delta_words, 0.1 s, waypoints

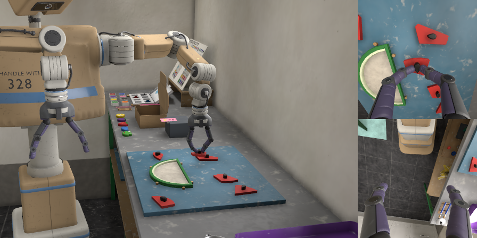R -328 444 1160, 0 100 0, 93 0 37, 126, tips 0 -74 146, 0 74 147. L 90 608 1623, 2 100 1, 99 -2 12, 7, tips 0 12 145, 0 -12 146. Base. Camera 693, 0 29 96, 100 -1 0

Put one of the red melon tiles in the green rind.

R near 1 tipaway 0 L left 104 down 5 near 8 ccw 21 tipleft 1 close 7t500485493i500521489 B500500500
